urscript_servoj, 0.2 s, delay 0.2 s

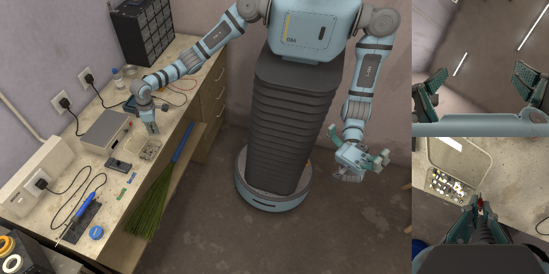R joints 34 41 58 33 -98 42, 403 -510 61, -1 -2 -100, -89 -45 1, 9. L joints 25 4 62 -12 78 34, 485 183 366, 27 -26 93, 53 85 9, 120. Torso joints 359. Camera 988 16 902, -57 -28 -77, -36 93 -6
servoj([0.5968, 0.7224, 1.0057, 0.5675, -1.7156, 0.7382]) # right
rq_move(236) # right
servoj([0.4277, 0.0718, 1.0895, -0.2136, 1.3621, 0.5962]) # left
rq_move(0) # left
set_torso([0.359])

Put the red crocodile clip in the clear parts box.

servoj([0.7280, 0.6445, 0.8776, 0.4275, -1.6951, 0.2639]) # right
rq_move(241) # right
